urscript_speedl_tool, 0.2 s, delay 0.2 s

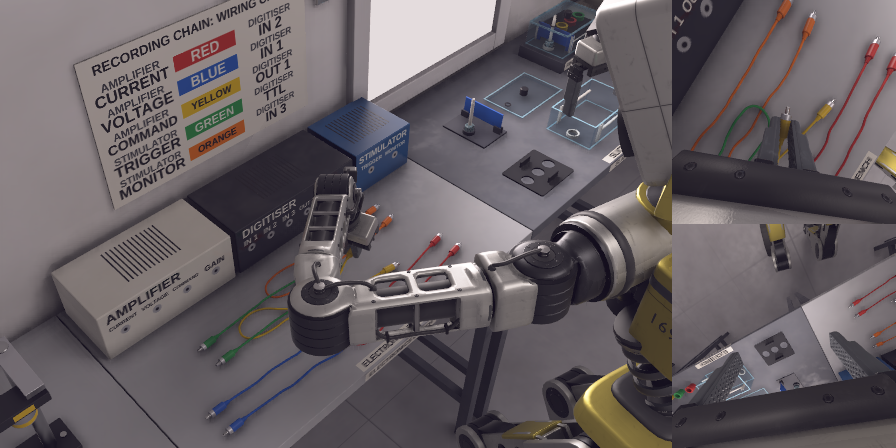R 461 733 1103, 0 100 0, -88 0 -48, 110. L 28 978 970, 15 94 31, 90 0 -43, 12. Base. Camera 1821, 0 69 73, 100 0 0

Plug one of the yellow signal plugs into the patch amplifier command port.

speedl(in_tool([0.000, 0.000, 0.000, 0.00, 0.00, 0.00]), a=5) # right
rq_move(0) # right
speedl(in_tool([-0.163, -0.196, -0.076, 0.36, 0.01, -0.98]), a=5) # left
rq_move(254) # left
set_base([0.000, 0.000, 0.00])
